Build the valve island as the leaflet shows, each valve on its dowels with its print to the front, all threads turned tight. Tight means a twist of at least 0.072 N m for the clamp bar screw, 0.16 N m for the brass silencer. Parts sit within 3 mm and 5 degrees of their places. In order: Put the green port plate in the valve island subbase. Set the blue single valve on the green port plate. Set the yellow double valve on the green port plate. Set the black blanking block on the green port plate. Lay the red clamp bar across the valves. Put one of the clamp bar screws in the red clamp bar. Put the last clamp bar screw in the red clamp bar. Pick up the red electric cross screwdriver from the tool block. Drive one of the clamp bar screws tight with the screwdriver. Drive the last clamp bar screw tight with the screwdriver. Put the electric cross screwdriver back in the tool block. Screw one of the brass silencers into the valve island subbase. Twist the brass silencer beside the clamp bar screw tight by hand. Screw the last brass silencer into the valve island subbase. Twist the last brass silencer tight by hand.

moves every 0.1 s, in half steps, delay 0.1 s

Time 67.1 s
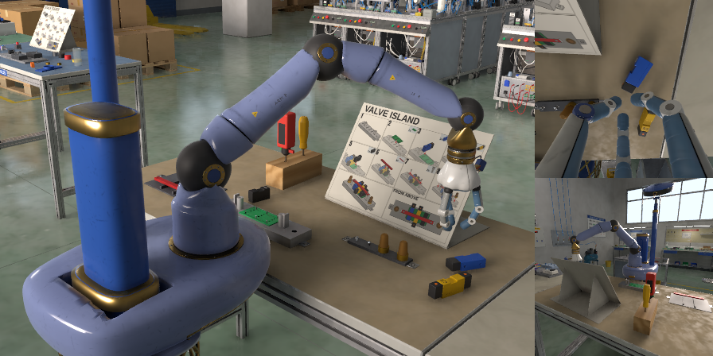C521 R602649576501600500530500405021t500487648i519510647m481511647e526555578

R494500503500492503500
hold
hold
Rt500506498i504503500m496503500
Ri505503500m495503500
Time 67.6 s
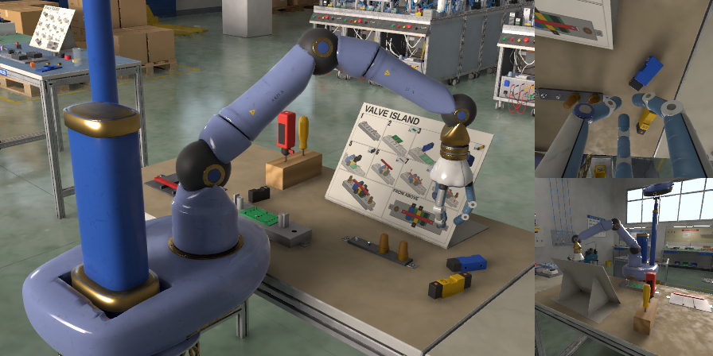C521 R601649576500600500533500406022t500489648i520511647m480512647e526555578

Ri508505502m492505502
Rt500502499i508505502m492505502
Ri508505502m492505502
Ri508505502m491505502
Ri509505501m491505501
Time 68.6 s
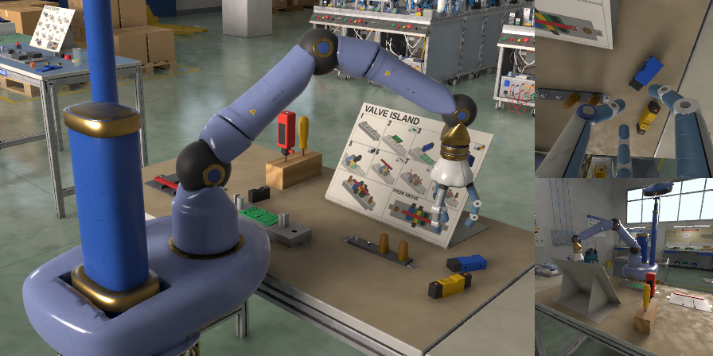C521 R601649576500600500533500406056t500494646i544526650m456526650e526555578

R501502501i508504499m493504499
R513512504500504500500i507504499m494503499
R527526510500508500500i507504498m494503498
R541540513500510500500i506504498m494503498
R547550516499512499500i506503498m494503498
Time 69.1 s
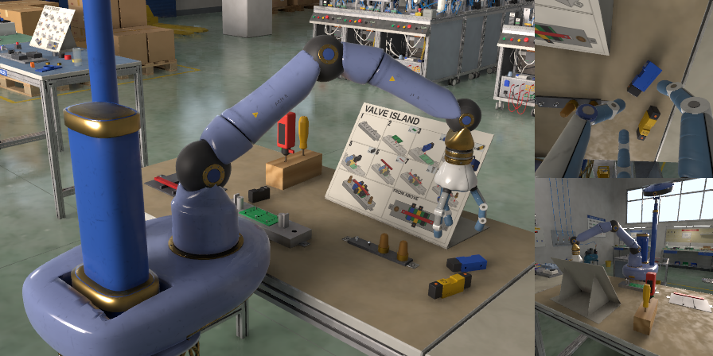C521 R607655578500600500529500404071t500494646i555531648m447531648e531561579

R535552513499510499500i505503498m494504498
R521550507501506499500
R510546502m497502499
R503544500
R500536503
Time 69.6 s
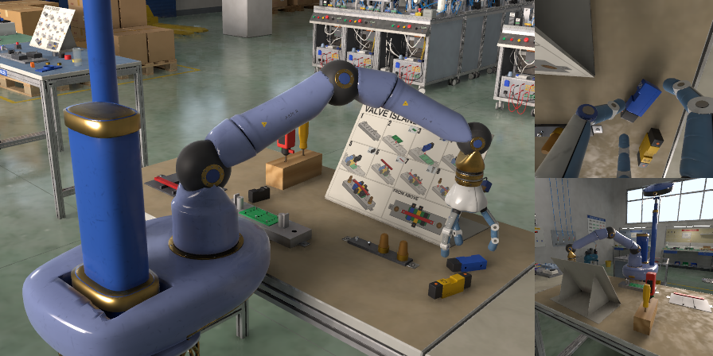C521 R612669580500600500523501403080t500494646i560534646m441534647e537572580

R499528501
R500524500
R501522499
R500512500
R500504500
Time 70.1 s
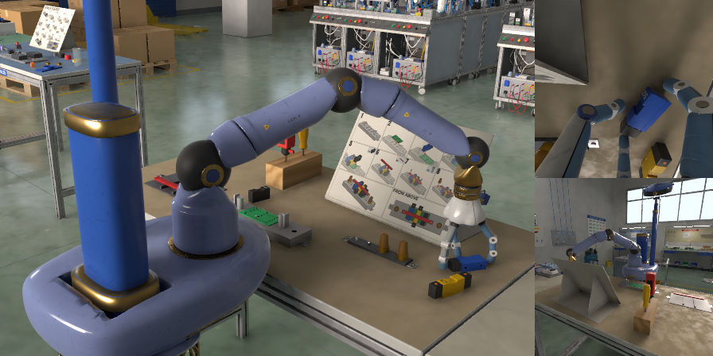C521 R612675580500600501523501403080t500494646i560534646m441535646e539576580

hold
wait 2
Ri491495501m509495501
hold
Ri491495501m509495501
Ri491495501m509495501
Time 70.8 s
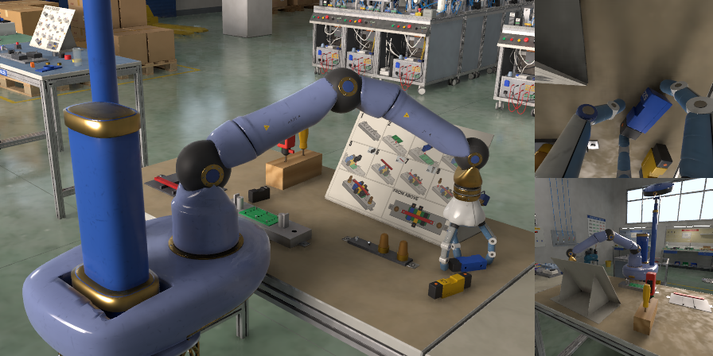C521 R612675580500600501524501403069t500494646i553530647m448531647e539576580

Ri491495500m508495500
Rm508495500
Ri491495500m509495500
Ri491497500
Rm508498500
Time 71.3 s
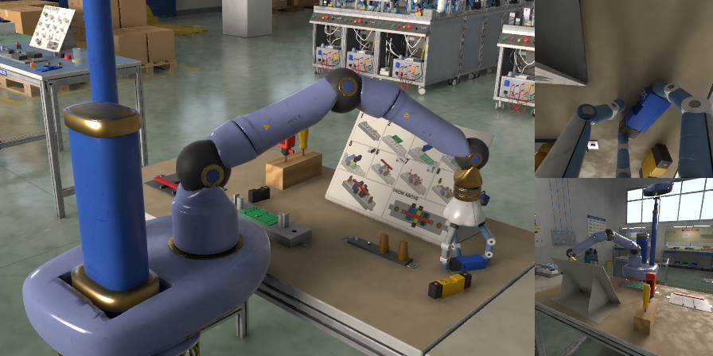C521 R612675580500600501523501403061t500494646i548525647m452525648e539576580

hold
hold
R500486500
R500474500
R499468499
R499466499
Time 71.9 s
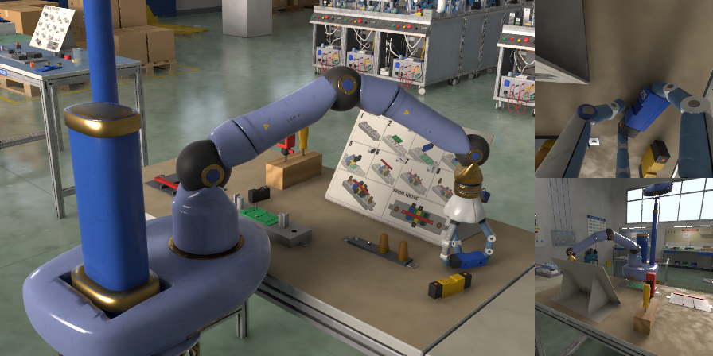C521 R612671580500600501524501403060t500494646i548525647m452525648e538573580

R499454499504500501500
R497444497511500503500
R490448493516504504500
R480456488518506504500
R465470484524510502500
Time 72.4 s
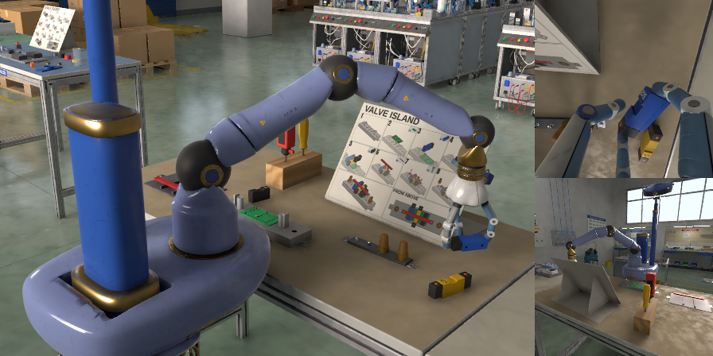C521 R611659579498600509522510403060t500494646i548525647m452525648e535565574

R451482475528514503500
R445490473531516503500
R444494474531518503500
R442494473531518503500
R442494473531516503500
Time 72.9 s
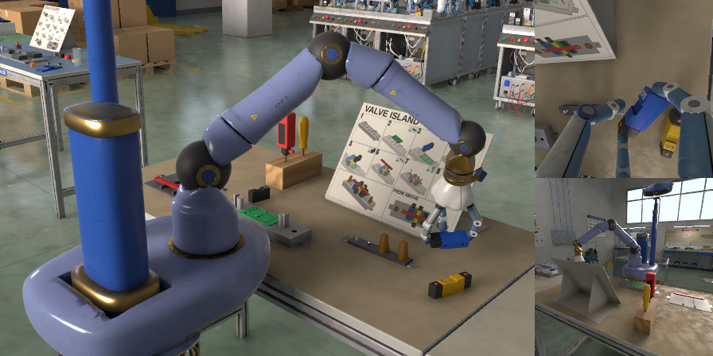C521 R597655574500593536507536407060t500494646i548525647m452525648e528551561

R442496473531516503500
R442498473533516502500
R444498474533516499500
R444498474531516498500
R442500473533514496500
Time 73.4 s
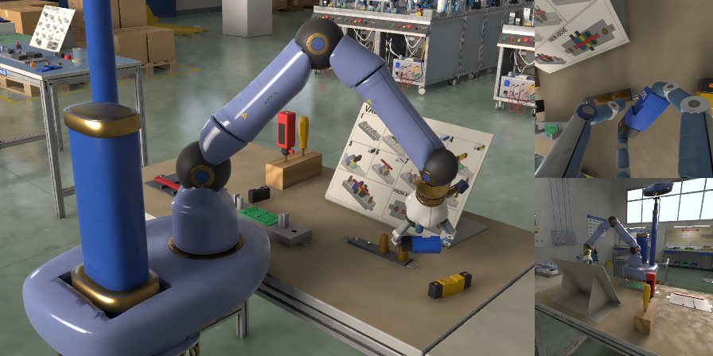C521 R581654567508578562494562422060t500494646i548525647m452525648e522545546

R444504474533514496500
R445504473531514495500
R445504473531514495500
R445504473533514493500
R445504475533514493500
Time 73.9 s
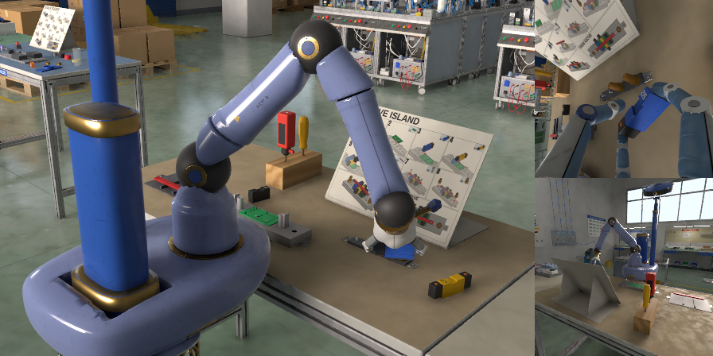C521 R566654560522556580488583446060t500494646i548525647m452525648e521547531

R449506477530514493500
R455510480528512495500
R469514486523506495500
R485520490516504496500
R493526496513502496500
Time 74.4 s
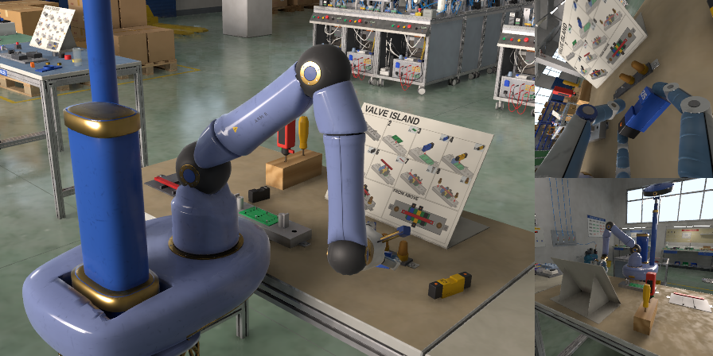C521 R556656555534532588489595469060t500494646i548525647m452525648e525557517

R496528496513498496500
R499528496513498496500
R499526499510500496500
R499516499
hold
